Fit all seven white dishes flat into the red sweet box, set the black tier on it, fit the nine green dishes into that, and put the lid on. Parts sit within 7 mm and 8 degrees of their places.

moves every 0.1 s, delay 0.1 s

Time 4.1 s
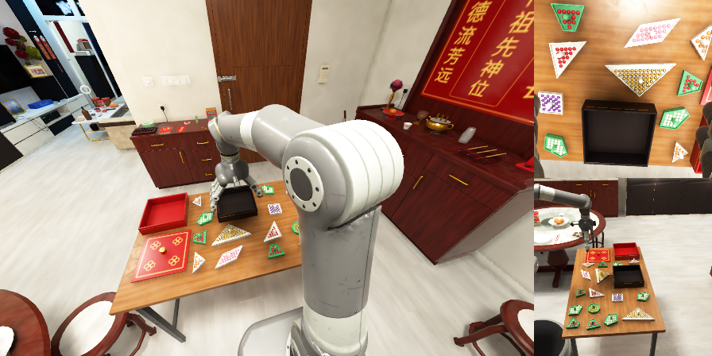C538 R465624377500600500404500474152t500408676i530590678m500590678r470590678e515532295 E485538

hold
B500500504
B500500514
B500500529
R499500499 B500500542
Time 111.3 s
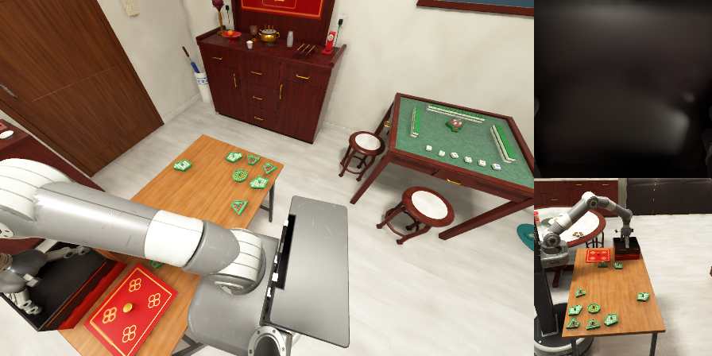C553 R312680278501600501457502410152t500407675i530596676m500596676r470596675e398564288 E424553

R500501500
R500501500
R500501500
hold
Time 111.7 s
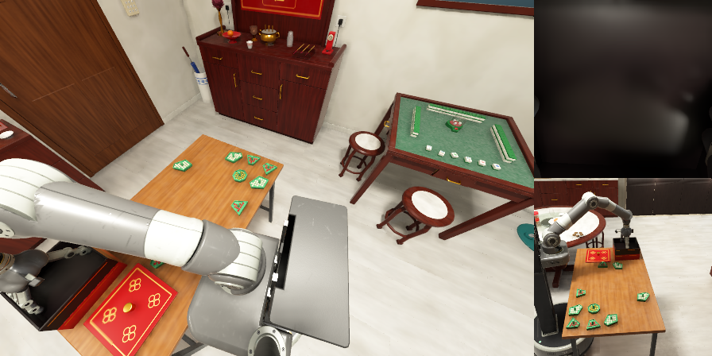C553 R312681278501600501457501410152t500407675i530596676m500596676r470596675e397564289 E424553

hold
Rt500498498i500496501m500496501r500495501
hold
hold
R501502501r500497501
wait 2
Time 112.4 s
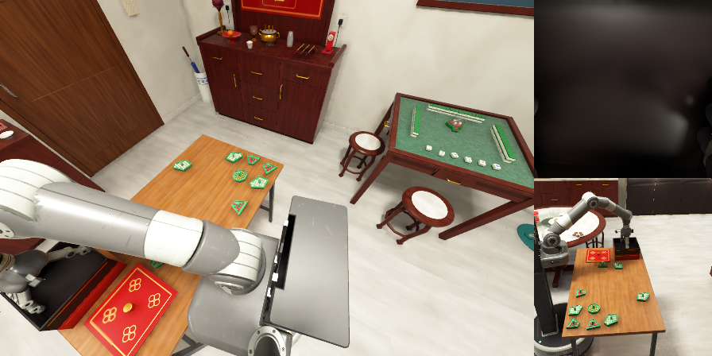C553 R312681278501600501457502409152t500407674i530592676m500592676r470591676e397564288 E424553

hold
hold
R500500500t500498498
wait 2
R500487501
R500474501
R501464500
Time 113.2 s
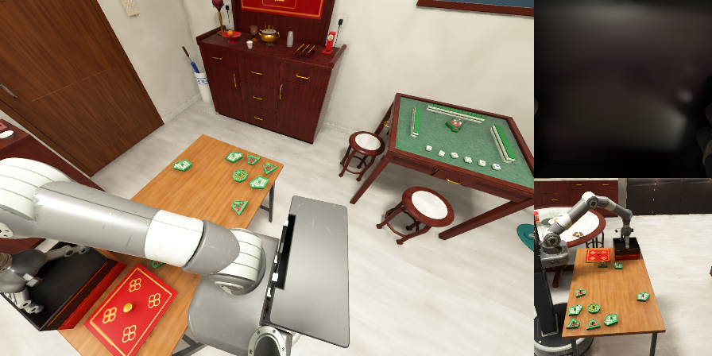C553 R313678278501600501458502409152t500407673i530592676m500592676r470590677e398563288 E424553

R501464500t500498498
R500477499t500499499
R499492499
hold
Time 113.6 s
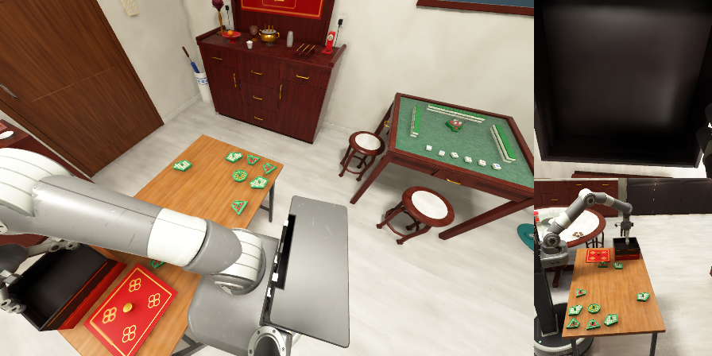C553 R312666278501600501457501410152t500405671i530592676m500592676r470590677e402558288 E424553

R500501500
Rt500502504i500528484m500499502r500532482
Rt500504505i500532481r500530484
Ri500525485r500526485
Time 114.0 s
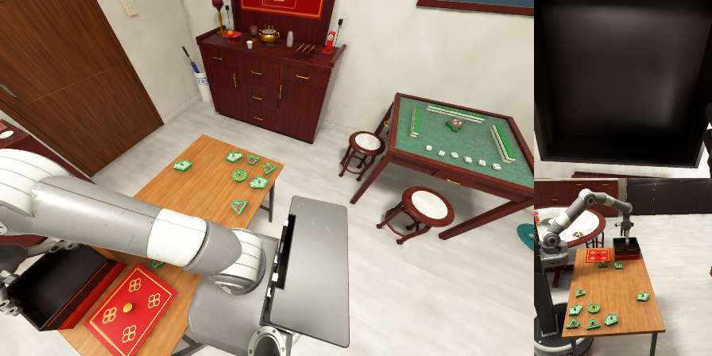C553 R312666278501600501457502410152t500405673i530606670m500592677r470606670e402558288 E424553

Rt500502502i500512491r500512491
Rm500499500
Rr500502498
hold
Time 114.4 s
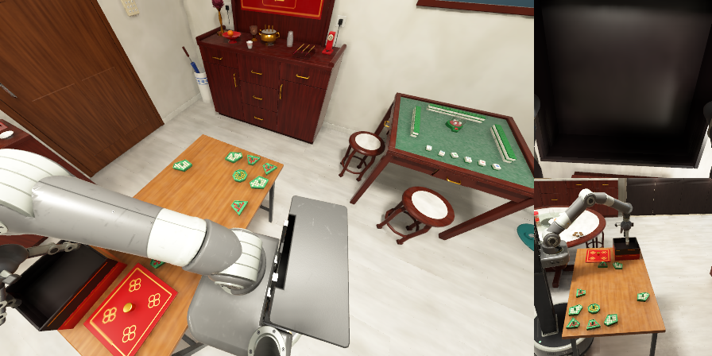C553 R312666278501600501457502410152t500407676i530625657m500590678r470624657e402558288 E424553

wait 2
R511500507t500505500m500496500
R523500516499501500500t500512500m500488500
R534498524499503500500t500512500
R542499529499504500500t500510499m500490499
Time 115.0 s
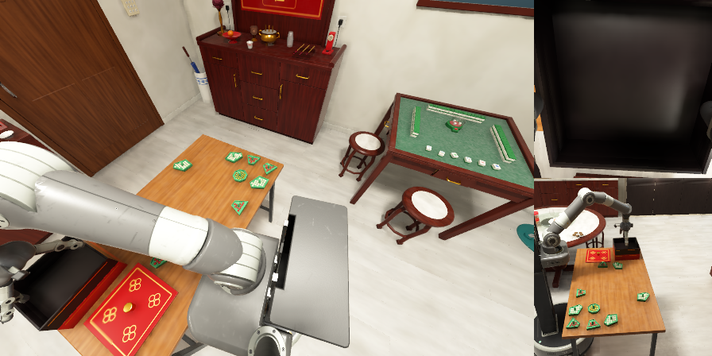C553 R317666281501600501457501410149t500413676i530625657m500585679r470624657e406555290 E424553

R548500532499506500500t500508500m500489500
R551499534499507500500t500507500m500489500
R553499536500507500500t500506500m500488500
R553500536500508500500t500506500m500489500
